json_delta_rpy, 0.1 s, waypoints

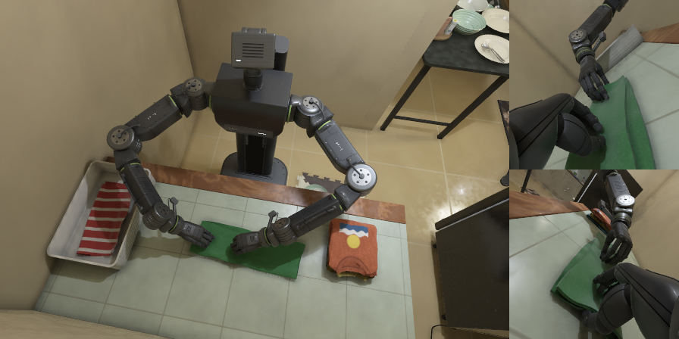R 535 -98 875, 1 14 -99, 10 99 14, 43, tips 11 23 103, 18 86 105, 3 73 105, -11 72 102, -23 74 92. L 541 45 882, 13 -34 -93, -32 88 -37, 6, tips 13 -30 104, 18 -48 105, 3 -49 105, -11 -49 102, -23 -51 92. Base. Camera 760 122 1909, -46 -7 -89, -18 98 2

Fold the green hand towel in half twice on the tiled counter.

{"right": {"position": {"x": 0.0, "y": 0.1, "z": 0.5}, "rotation": {"roll": 0.3, "pitch": 0.0, "yaw": 0.0}, "grip": 0.50, "thumb": {"thumb_x": 2.0, "thumb_y": -2.0, "thumb_z": 2.0}, "index": {"index_x": 0.0, "index_y": -4.0, "index_z": 0.0}, "middle": {"middle_x": 0.0, "middle_y": -5.0, "middle_z": 1.0}, "ring": {"ring_x": 0.0, "ring_y": -5.0, "ring_z": 0.0}, "little": {"little_x": 0.0, "little_y": -6.0, "little_z": 0.0}}, "left": {"position": {"x": 0.1, "y": -0.1, "z": -0.3}, "grip": 0.08, "thumb": {"thumb_x": 0.1, "thumb_y": 0.5, "thumb_z": 0.5}, "middle": {"middle_x": 0.0, "middle_y": 0.5, "middle_z": 0.1}, "ring": {"ring_x": 0.0, "ring_y": -0.1, "ring_z": 0.1}, "little": {"little_x": 0.1, "little_y": -0.1, "little_z": 0.0}}, "base": {"forward": -0.2, "left": 0.1, "turn_left": 0.0}}
